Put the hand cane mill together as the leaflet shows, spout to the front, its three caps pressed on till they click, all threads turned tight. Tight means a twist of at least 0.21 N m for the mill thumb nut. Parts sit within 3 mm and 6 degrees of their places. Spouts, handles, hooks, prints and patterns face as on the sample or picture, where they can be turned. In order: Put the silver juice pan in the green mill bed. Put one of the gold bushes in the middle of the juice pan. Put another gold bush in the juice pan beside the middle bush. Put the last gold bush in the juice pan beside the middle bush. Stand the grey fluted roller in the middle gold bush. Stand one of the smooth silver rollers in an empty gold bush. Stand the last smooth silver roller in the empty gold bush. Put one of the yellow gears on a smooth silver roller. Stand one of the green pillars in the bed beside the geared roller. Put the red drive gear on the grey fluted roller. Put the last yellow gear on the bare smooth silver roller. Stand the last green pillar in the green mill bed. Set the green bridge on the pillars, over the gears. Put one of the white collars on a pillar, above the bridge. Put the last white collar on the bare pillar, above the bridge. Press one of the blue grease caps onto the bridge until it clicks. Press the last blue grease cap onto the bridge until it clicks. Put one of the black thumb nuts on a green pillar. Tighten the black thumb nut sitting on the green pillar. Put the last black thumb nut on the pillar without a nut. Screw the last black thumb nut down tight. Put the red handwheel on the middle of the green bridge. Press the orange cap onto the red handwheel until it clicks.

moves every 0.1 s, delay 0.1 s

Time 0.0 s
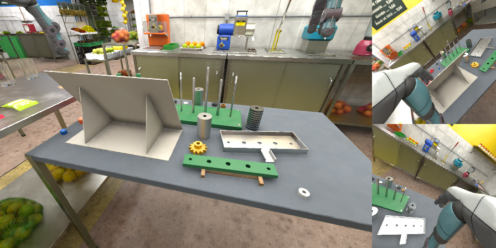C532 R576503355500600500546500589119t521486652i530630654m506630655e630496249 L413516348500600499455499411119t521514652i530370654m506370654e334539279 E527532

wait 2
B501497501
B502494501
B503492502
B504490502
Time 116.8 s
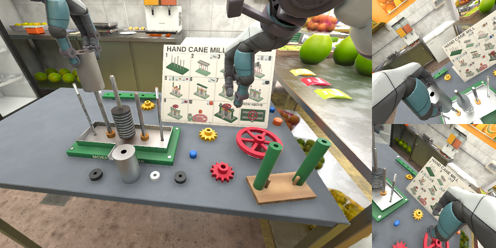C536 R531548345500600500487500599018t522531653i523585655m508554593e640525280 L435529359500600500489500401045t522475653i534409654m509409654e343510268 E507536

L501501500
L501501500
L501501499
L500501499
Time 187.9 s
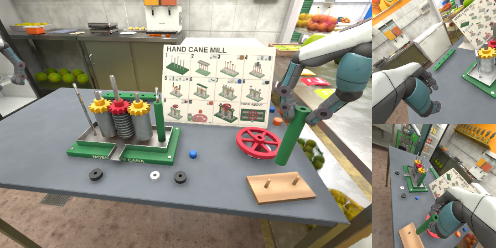C536 R551541316501600500439501579014t522542652i534576654m509576654e662524244 L368548366500600500461500408031t522468653i534417654m509417654e329534241 E507536

R447486501501503501500e474477547
R447486503501503501500e471476546
R447487505500502500500e467476547
R447487507500502500500e463474545
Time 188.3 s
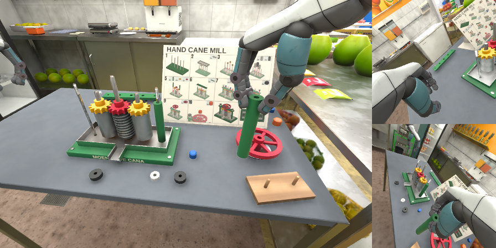C536 R528535318501600500442501582014t522542652i534576654m509576654e649514265 L368548366500600500461500408031t522468653i534417654m509417654e329534241 E507536

R447486508500503501500
R448486509501503501500
R448486511501503500500e456476537
R448486514e455476533
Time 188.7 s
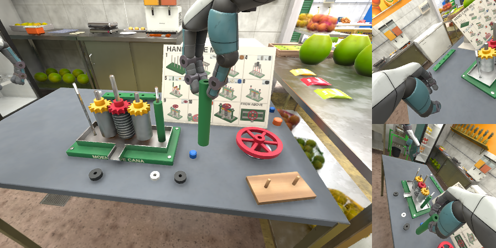C536 R505530322501600500446501584014t522542652i534576654m509576654e630503283 L368548366500600500461500408031t522468653i534417654m509417654e329534241 E507536

R449486515500502501500e454478529
R450487516500503501500e452481527
R450486517501503500500e452481524
R450487518501503500500e451482521
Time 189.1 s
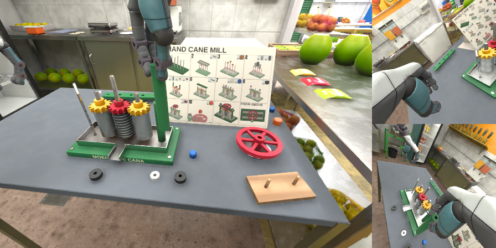C536 R482524329501600499449501586014t522542652i534576654m509576654e608494295 L368548366500600500461500408031t522468653i534417654m509417654e329534241 E508536

R451486519501503501500e451484518
R452486521501502501500e451489517
R453486524501502501500e448503522
R453487525501503501500e446506521
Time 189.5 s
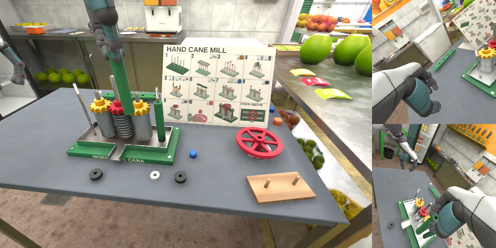C536 R461518338501600499453501588014t522542652i534576654m509576654e586490304 L368548366500600500461500408031t522468653i534417654m509417654e329534241 E507536

R453488527501503501500e449498513
R454487527501502500500e450492507
R455486527501502500500t500523491i498486495m499488494e449492504 L500499499
R455487528501503501500e449489500
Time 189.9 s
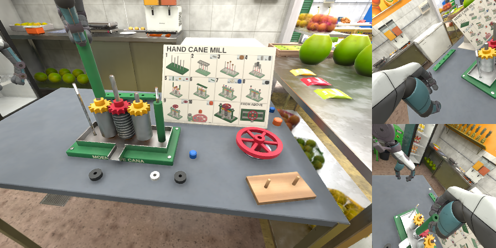C536 R441512349501600499456501590014t522542652i534576654m509576654e563488308 L368548366500600500461500408031t522468653i534417654m509417654e329534241 E507536

R456489528501503501500e451481493
R459488526e453482491
R468493520502502501500e462493495
R481502514e478501499
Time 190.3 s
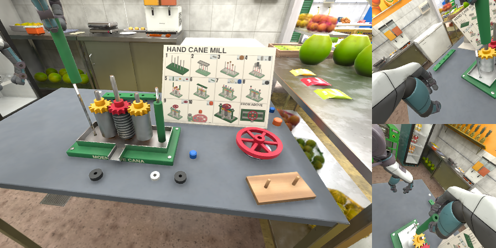C536 R423509360501600499460501592013t522541652i535575654m509576654e542482305 L368548366500600500461500408031t522468653i534417654m509417654e330534241 E507536

R492506508
hold
hold
R501499500
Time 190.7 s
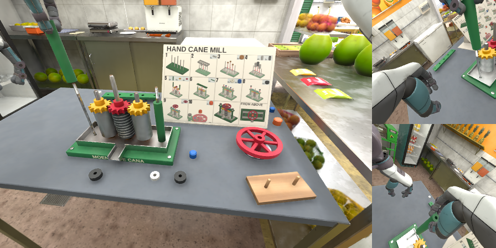C536 R421510362500600500460500592013t522541652i535575654m509576654e539483305 L368548366500600500461500408031t522468653i534417654m509417654e329534241 E508536

hold
hold
hold
hold
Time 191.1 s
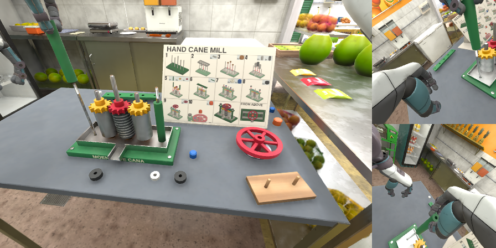C536 R421510362500600500460500592013t522541652i535575654m509576654e540483305 L368548366500600500461500408031t522468653i534417654m509417654e329534241 E507536

hold
R500500499
R501502499501500501500
R501503499
R501503499501500501500
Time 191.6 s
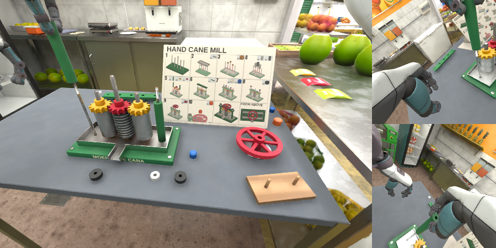C536 R421511361499600501460498592013t522541652i535575654m509576654e541484306 L368548366500600500461500408031t522468653i534417654m509417654e329534241 E507536

R501503499
R501504500501500500500
R500504500
R500504500
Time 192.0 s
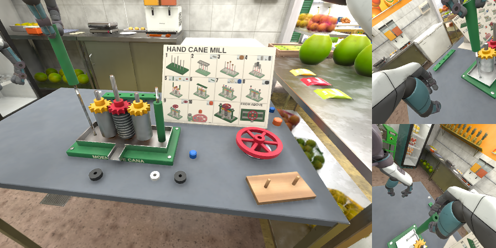C536 R421513361499600503460497592013t522541652i535575654m509575654e542484306 L368548366500600500461500408031t522468653i534417654m509417654e329534241 E507536

R500502500
hold
hold
R500508499
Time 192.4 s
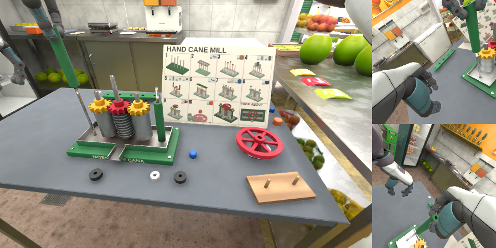C536 R421514361499600503460497592013t522541652i535575654m509575654e542485307 L368548366500600500461500408031t522468653i534417654m509417654e329534241 E507536

R500517500
R500525501
R500530500e506510505
R500532499e506510505
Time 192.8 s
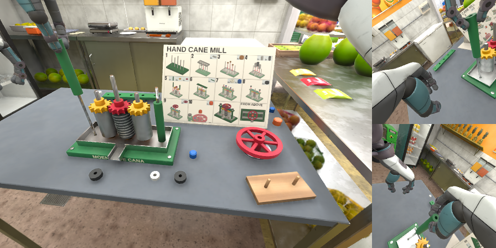C536 R421524361499600502460497592013t522541652i535575654m509575654e544489309 L368548366500600500461500408031t522468653i534417654m509417654e329534241 E507536

R501531499e505512506
R500531499e504515507
R500533500e502513506
R500532500
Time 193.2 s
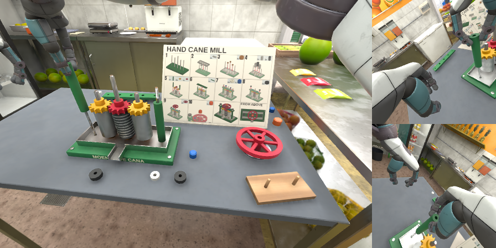C536 R421538361499600503460497592013t522541652i535575654m509576654e546494311 L368548366500600500461500408031t522468653i534417654m509417654e329534241 E508536

R500532500
R500531500
R500531499e503514505
R500527500e501511504
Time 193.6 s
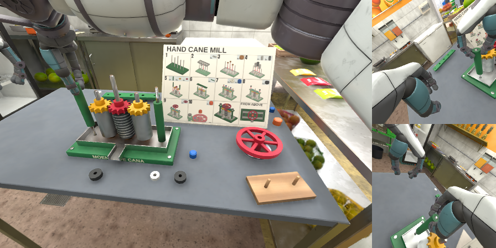C536 R421552361499600503460497592013t522541652i535575654m509576654e547501314 L368548366500600500461500408031t522468653i534417654m509417654e329534241 E508536

R500522500e501509503
R501514499e501506502
R501507499e501503501
R500502500
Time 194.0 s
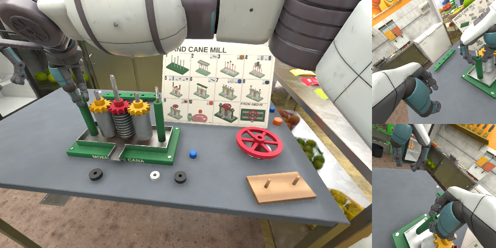C536 R421559361499600503460497592013t522542652i535575654m509576654e547504315 L368548366500600500461500408031t522468653i534417654m509417654e329534241 E507536

hold
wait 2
Rt500512497i498493498m500494498
Rt500501500i500500501m500499500
Rt500499500i500501500m500501500
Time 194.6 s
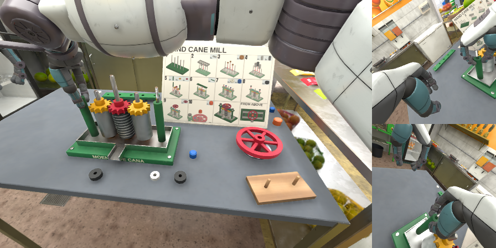C536 R421560361499600503460497592014t522541652i535575654m509576654e547504315 L368548366500600500461500408031t522468653i534417654m509417654e329534241 E507536

hold
Rt500500499i500501499m500501499
Rt500500499
Rt500496500i500504500m500504500
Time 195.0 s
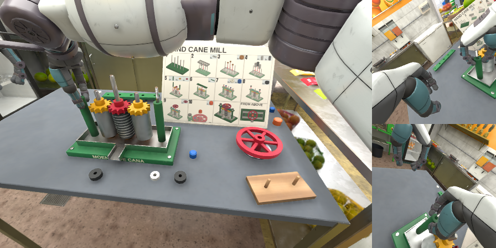C536 R421560361499600502460497592019t522539652i535577654m509578654e547504315 L368548366500600500461500408031t522468653i534417654m509417654e329534241 E507536

Rt500496500i500504500m500504500
Rt500497500m500504500
Rt500499500m500501500
Ri499501500
Rt500499501
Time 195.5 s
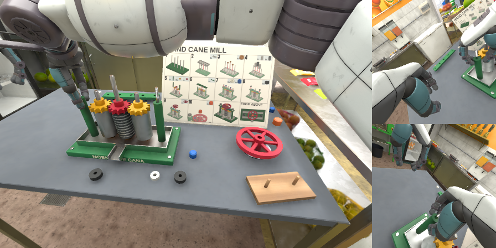C536 R421559361499600503460497592028t521534653i534582654m509582654e547504315 L368548366500600500461500408031t522468653i534417654m509417654e329534241 E507536

Rt500498501i499501500
Rm500501500
hold
R500495500 L503502503t500503500i500496501m500496501
R500487500 L507504509500499500500t500507500i500493501m500492501
R504476499500501500500 L514508517500498500500t500510500i500490500m500489500
R510465498e507482494 L521513525500496500500t500511500i500489500m500489500
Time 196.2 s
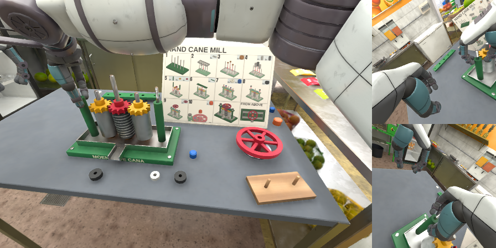C536 R421556361499600503460497592029t521534653i534582654m509583654e548502314 L370549368500600500462500407040t521472653i534412655m509411655e330532244 E508536

R516457498500502500500e511475491 L526517531500496500500t500510500i500491500m500491500
R520453497500503500500e515475490 L530518534501496501500i500494500
R524453496499503500500e517477490 L531520536501495501500
R527454496499503500500e518478490 L532519537501495500500t500501500
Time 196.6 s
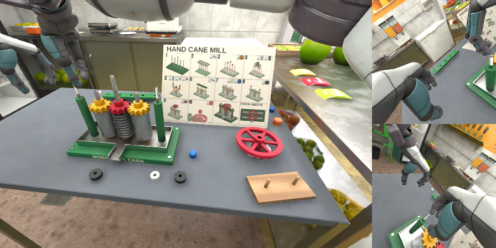C536 R429537360499600503464497593029t521534653i534582654m509583654e554491310 L381557382500600499468499405061t521483653i534401655m509401655e335524256 E508536

R532460496499503499500e523481490 L531519537501495500500
R538466495500503499500e529484489 L531519537501495500500e517489535
R544474494500504500500e537488489 L531520537501495500500
R549483493499504500500e543493489 L532520537501495500500
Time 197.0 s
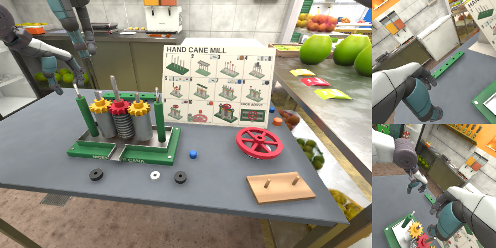C536 R444520358499600503468497595029t521534653i534582654m509583654e567484306 L395565398500600499476499403062t521484653i534401655m509401655e343518272 E508536

R552492493499503499500e545497489 L532518537502495500500
R552499492499503499500e544512495 L532519537502496500500
R552505492499503500500e545523498 L531519537501496500500
R552510494499503500500 L530520537501495500500
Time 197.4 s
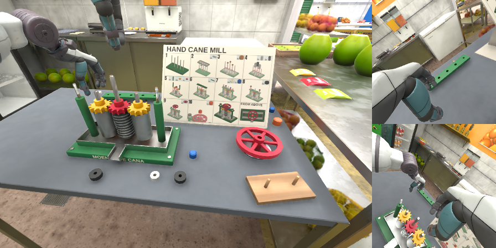C536 R466517354499600502473498596029t521534653i534582654m509583654e587489303 L408574414500600499482499402062t521483653i534401655m509401655e355515288 E508536

R551513494499503499500 L531520537501495501500
R550516492499503499500 L531519537501495501500
R549519492499503499500e542514484 L530518535501495500500
R548523493499503499500e541514482 L528517533501496500500
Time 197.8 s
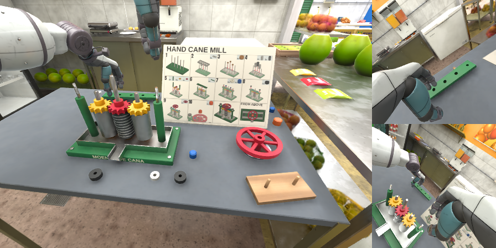C536 R488523351499600502477498597029t521534653i534582654m509583654e607496297 L421582430500600499490499401062t521483653i534401655m509401655e370514304 E507536

R546525493499503499500e539517482 L523514527502496500500
R546525493499503500500e540518479 L516509519
R546525493499503500500 L508505511501499501500
R545525493499503500500
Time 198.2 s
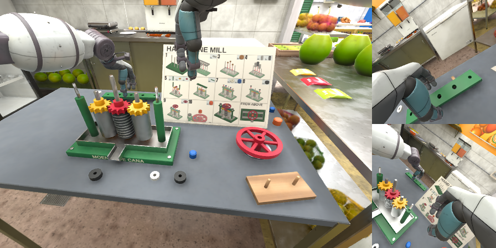C536 R508534348499600501482499598029t521534653i534582654m509583654e625504287 L430588440500600500494499400062t521483653i534401655m509401655e380516311 E508536

R544524493499503499500e536520475 L500500501
R542523494499503499500e531515474
R534518495500503499500
R524513496500502500500
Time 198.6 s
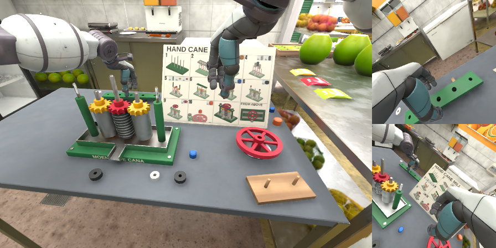C536 R527544345500600500486500599029t521534653i534582654m509583654e639511277 L430588440499600500494500400062t521483653i534401655m509401655e380516312 E507536

R513507498
R505503499
hold
hold
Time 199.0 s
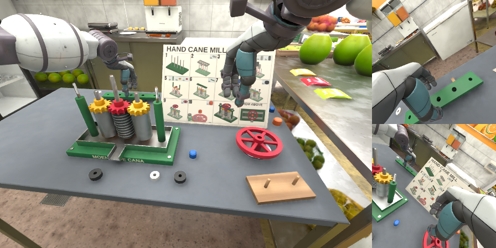C536 R532547344500600500487500599029t521534653i534582654m509583654e642513274 L430588440499600500494500400062t521483653i534401655m509401655e380516312 E508536

hold
L501508499500499499500t500499500m500501500
L501516499t500493499i500503499m500503499
L500519500t500498500i500502500m500502500
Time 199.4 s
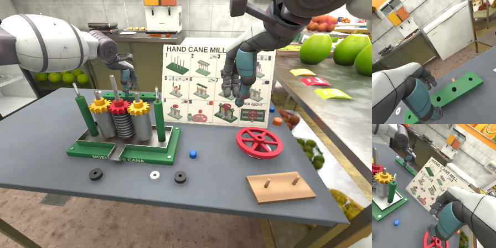C536 R532547344500600500487500599029t521534653i534582654m509583654e642513275 L430590440500600500495500400062t521483653i534401655m509401655e380517312 E508536

L500515500t500495500i500503500m500503500
L500508500t500501500i500501500m500500501
Lt500501500
Lm500499500
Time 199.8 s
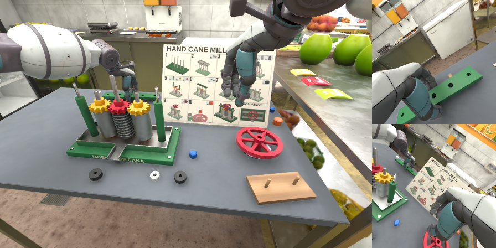C536 R532547344500600500487500599029t521534653i534582654m509583654e642513274 L430595440500600500495500400055t521479653i534404654m509403655e380518312 E507536

hold
Lt500499500i500501500m500503499
Lt500495500i500505500m500506499
Lt500491500i500508500m500510500
Lt500489500i500510500m500511500
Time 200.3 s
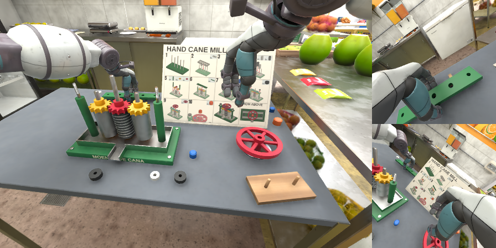C536 R532547344500600500487500599029t521534653i534582654m509583654e642513274 L430595440500600500495500400051t521478653i534407654m509407654e380518312 E507536

Lt500494500i500511500m500510500
Lt501491498i499502499m500503498
Lt502479495i499506498m500507496
Lt503468491i498509497m499510495
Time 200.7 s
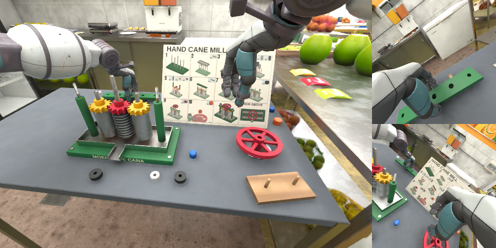C536 R532547344500600500487500599029t521534653i534582654m509583654e642513274 L430595440500600500495500400043t521476653i534412654m509412655e380518312 E507536

Lt502471493i499512498m499512496
Lt502470492i499515497m499515495
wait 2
L500492499i498515497
L500482498
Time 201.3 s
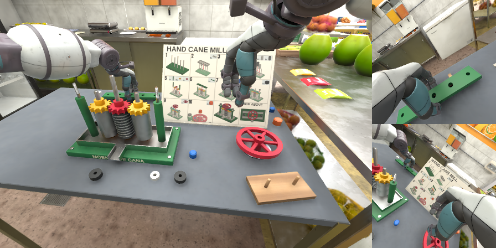C536 R532547344500600500487500599029t521534653i534582654m509583654e642513274 L430595440500600500495500400041t522473653i534411654m509411654e380518312 E508536

L501469490
L503460480e485485485
R500499499 L503455473e481483481
L503456470500501499500
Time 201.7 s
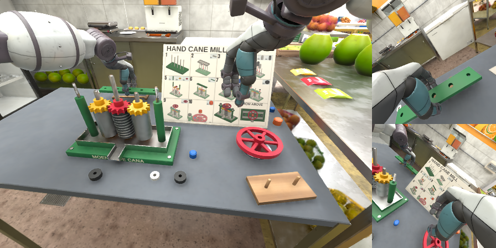C536 R532547344500600500487500599029t521534653i534582654m509583654e642513274 L431582434500600500495500400041t521473653i533411654m509411654e374512306 E508536

L503456468
L503457467499501500500
L504456468
L504456468499501500500
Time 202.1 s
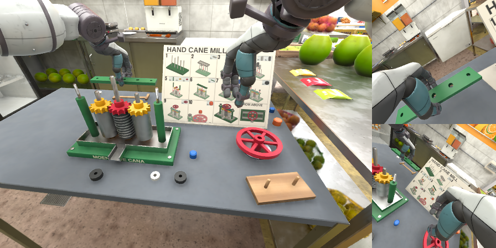C536 R532547344500600500487500599029t521534653i534582654m509583654e642514274 L432564421500600501494501400041t521473653i533411654m509411654e367504297 E507536

L503456468
L503456467499501500500e488489481
L505458465
L505462463499501500500
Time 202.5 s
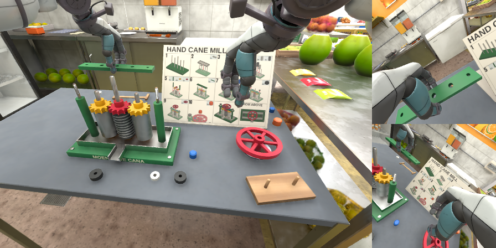C536 R532547344500600500487500599029t521534653i534582654m509583654e642513274 L434545407500600501492501400041t521473653i533411654m509411654e361498288 E507536

L507469458
L509477453499501500500
L511486450e484502480
L513494450499501499500e484505481
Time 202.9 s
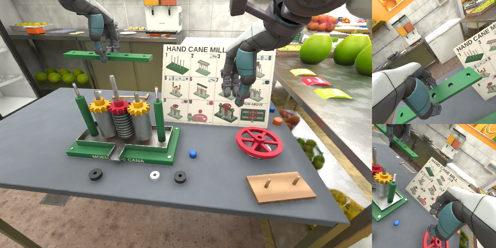C536 R532547344500600500487500599029t521534653i534582654m509583654e642513274 L437534388500600501491501400041t521473653i533411654m509411654e354496278 E507536

L515498450e487503482
L518498451498501500500
L522497455
L523498462499501500500
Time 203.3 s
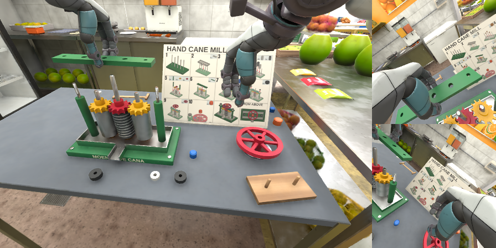C536 R532547344500600500487500599029t521534653i534582654m509583654e642513274 L444533367500600501490501400041t521473653i533411654m509411654e350497271 E507536

L517503475
L509508487
L503507495
hold
